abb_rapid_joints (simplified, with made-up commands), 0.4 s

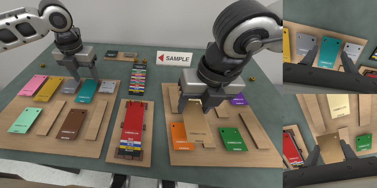R joints 111 39 -104 130 -78 79 -96, 307 -114 87, 0 -1 -100, 6 -100 1, 57. L joints 80 57 -77 109 86 -96 52, 421 246 53, 0 0 -100, 1 -100 0, 63. Torso joints 358. Base. Head 6 52. Camera 115 8 375, 62 7 -78, 11 -99 0
T_ROB_R: MoveAbsJ [111.4,39.2,-104.4,130.5,-77.7,79.4,-95.6], v10, fine, tool0;
T_ROB_R: g_MoveTo 57.2;
T_ROB_L: MoveAbsJ [79.5,56.7,-77.1,109.3,85.9,-95.5,52.5], v10, fine, tool0;
T_ROB_L: g_MoveTo 63.3;
Set_torso [358.4];
Set_base [0.0,0.0,0.0];
Set_head [6.2,51.6];

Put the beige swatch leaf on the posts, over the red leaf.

T_ROB_R: MoveAbsJ [109.8,17.4,-100.9,120.2,-76.0,76.7,-82.3], v300, fine, tool0;
T_ROB_R: g_MoveTo 52.4;
